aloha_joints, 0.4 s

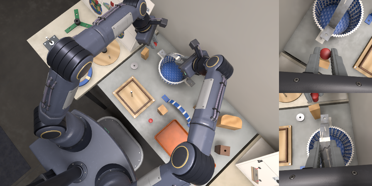R joints -13 56 11 52 5 67 107, 613 58 1011, 0 58 -82, 100 0 0, 17. L joints -23 42 -44 76 35 64 92, 593 195 987, 19 -36 -91, -88 -47 0, 20. Torso joints 498. Base. Camera 280 -59 1805, 14 15 -98, 75 -66 0
[-0.403, 0.738, -0.766, 1.322, 0.615, 1.111, 1.612, 0.18, -0.222, 0.981, 0.195, 0.911, 0.095, 1.173, 1.862, 0.15, 0.498, 0.000, 0.000, 0.000]

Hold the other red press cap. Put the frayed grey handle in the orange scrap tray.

[-0.402, 0.738, -0.766, 1.323, 0.614, 1.111, 1.612, 0.00, -0.107, 0.739, 0.209, 1.244, 0.129, 1.105, 1.775, 0.00, 0.498, 0.000, 0.000, 0.000]
